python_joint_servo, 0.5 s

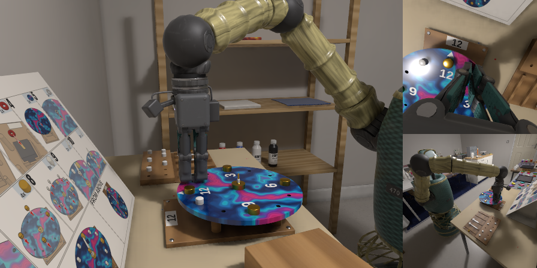R joints 138 5 46 78 -33 -75 51, 781 83 79, 0 -1 -100, -9 -100 1, 7. Torso joints 247. Camera 889 598 284, -23 -94 -25, -97 24 -2
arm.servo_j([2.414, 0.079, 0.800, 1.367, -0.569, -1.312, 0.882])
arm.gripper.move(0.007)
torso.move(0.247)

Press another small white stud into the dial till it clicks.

arm.servo_j([2.413, 0.076, 0.799, 1.375, -0.568, -1.304, 0.887])
arm.gripper.move(0.006)
